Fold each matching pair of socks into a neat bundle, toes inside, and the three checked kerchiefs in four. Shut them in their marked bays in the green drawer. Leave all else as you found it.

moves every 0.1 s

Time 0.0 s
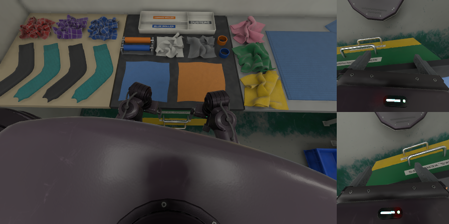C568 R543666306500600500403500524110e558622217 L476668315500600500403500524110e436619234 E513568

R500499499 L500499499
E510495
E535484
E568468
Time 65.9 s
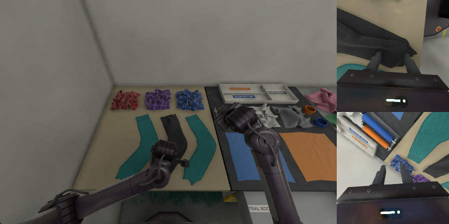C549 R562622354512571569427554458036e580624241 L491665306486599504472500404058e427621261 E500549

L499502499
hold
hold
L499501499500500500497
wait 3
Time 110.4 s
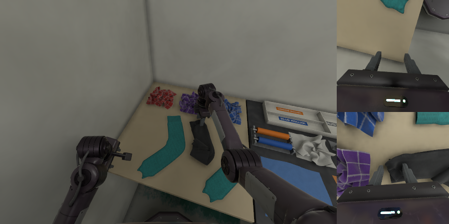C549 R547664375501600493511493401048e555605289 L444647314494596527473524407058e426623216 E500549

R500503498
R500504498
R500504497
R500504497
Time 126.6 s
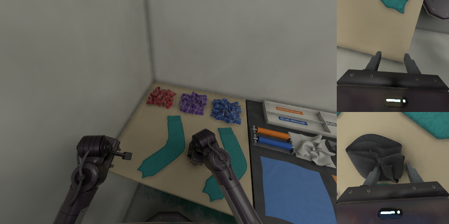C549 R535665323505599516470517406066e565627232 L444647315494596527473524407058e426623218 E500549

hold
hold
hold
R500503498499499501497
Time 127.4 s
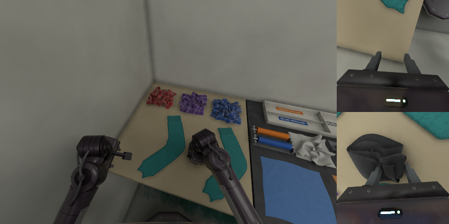C549 R535664323505599516470517406058e565627232 L444647314494596527473524407058e426623218 E500549

hold
R500503497498500500497
hold
R500503497499500501497
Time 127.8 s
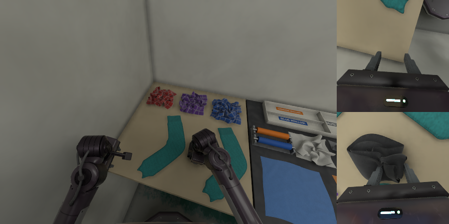C549 R535665323505599516470517406054e565627232 L444647314494596527473524407058e426623217 E500549

R500503497499500501500
R499503497498500500497
hold
R500503497499500500497
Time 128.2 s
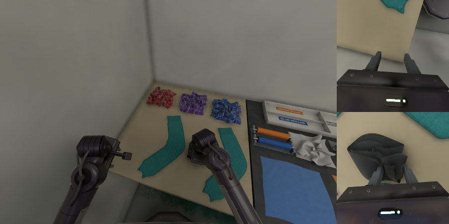C549 R535664323505599516470517406050e565627232 L444647314494596527473524407058e426623217 E500549

hold
R500503497498500501497
hold
R500503497499500500497
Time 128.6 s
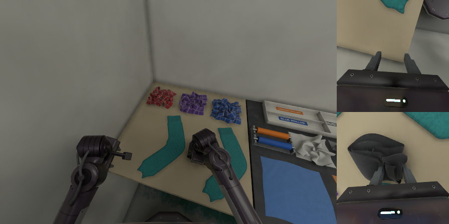C549 R535664323505599516470517406045e565627232 L444647314494596527473524407058e426623217 E500549

R500503497499500500500
R500503497498500501497
hold
R500503497499500500497
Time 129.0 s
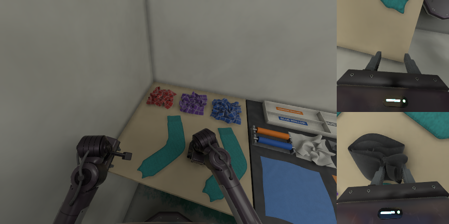C549 R535664323505599516470517406041e565627231 L444647314494596527473524407058e426623217 E500549

hold
R500503497498500500497
hold
R500504497499500501497
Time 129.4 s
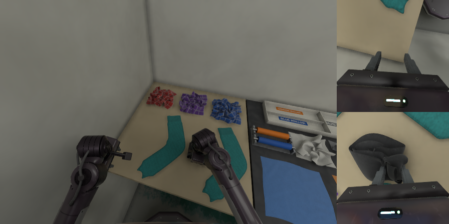C549 R535664323505599516470517406037e565627232 L444647314494596527473524407058e426623217 E500549

hold
R500503497498500500497
R500503497498500500500
R500504497499500500497
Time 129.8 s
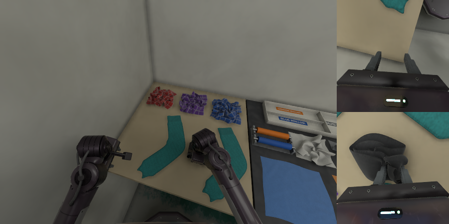C549 R535664323505599516470517406033e565627232 L444647314494596527473524407058e426623217 E500549

hold
R500503497498500501497
hold
R500504497499500500497
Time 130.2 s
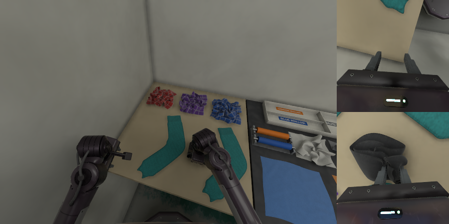C549 R535664323505599516470517406029e565627232 L444647314494596527473524407058e426623217 E500549

R501504497499500500500
R501504497498500500497
hold
R500504497499500500497
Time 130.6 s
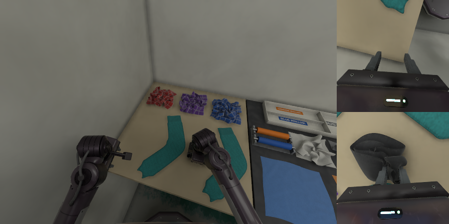C549 R535664323505599516471517406026e565627232 L444647314494596527473524407058e426623217 E500549

hold
R501504497498500501497
hold
R500504497499501500497
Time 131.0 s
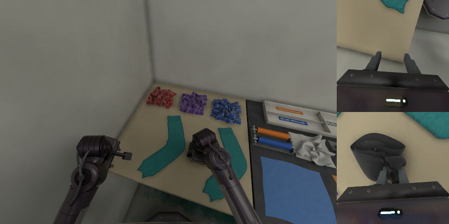C549 R535664323505599516471517406023e564627232 L444647314494596527473524407058e426623217 E500549

R500504497499501500500
hold
R501504497498500500497
hold
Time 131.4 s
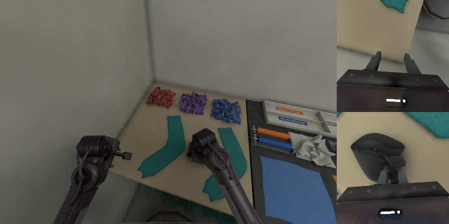C549 R535664323505599516470517406020e565627232 L444647314494596527473524407058e426623217 E500549

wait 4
R500503497
hold
hold
R501503497499500501497
hold
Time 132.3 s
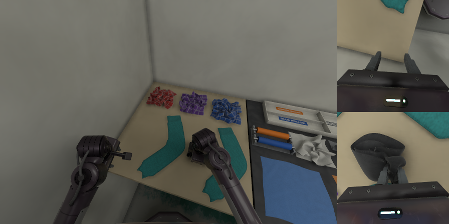C549 R535664323505599516470517406020e565627232 L444647314494596527473524407058e426623217 E500549

hold
hold
hold
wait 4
R501498498500500500491
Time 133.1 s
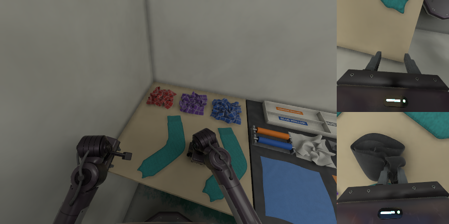C549 R535664323505599516470517406019e564627231 L444647314494596527473524407058e426623217 E500549

R501493498500500499491
R501490498501500499491
R501488500
R502488500501500500495
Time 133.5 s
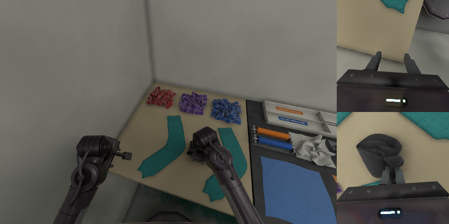C549 R536659323506598517471518406011e565627232 L444647314494596527473524407058e426623217 E500549

R501487500502500500495
R501488500502500500495
R501489500
R501493500501500499500
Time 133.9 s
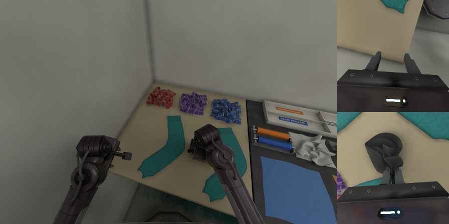C549 R536655323506598519471520407008e565627232 L444647314494596527473524407058e426623217 E500549

hold
hold
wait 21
R500498499
R500495499e502495501 L500495499e501496501
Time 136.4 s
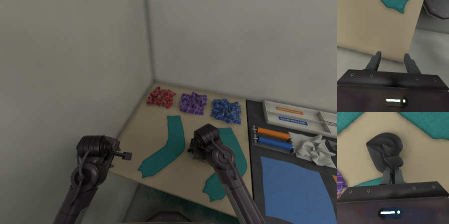C549 R536654323506598520471521407008e566628233 L444647314494596527473524407058e426623217 E500549

R500489499e502489501 L500489499e501489501
R501483499e500483501 L501482499e500483501
R501477499e499480501 L501477499e500481502
R500474499e498479502 L500474499e499480503
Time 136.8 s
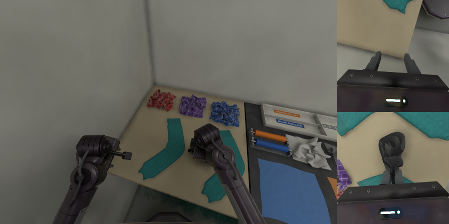C549 R536653323506598520471521407008e566629233 L444646314494596527473524407058e426624218 E500549

R500475499e499480502 L500475499e500480503
R500478499e500480502 L500478499e500480502
R500480499e500480501 L500480499e500480501
R501480499e500480501 L500480499e501480501
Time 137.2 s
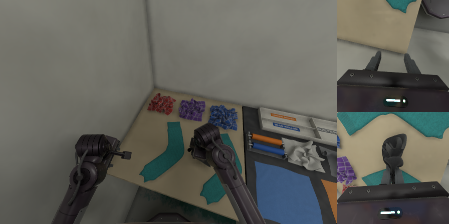C549 R536653323507598520471521407008e566628233 L444645314494596527473524407058e426624218 E500549

R501480499e500480500 L500480499e501480501
R500479499e499480501 L501479499e501480501
R500479499e499480501 L501479499e500480501
R500481499e500480501 L500481499e501480501
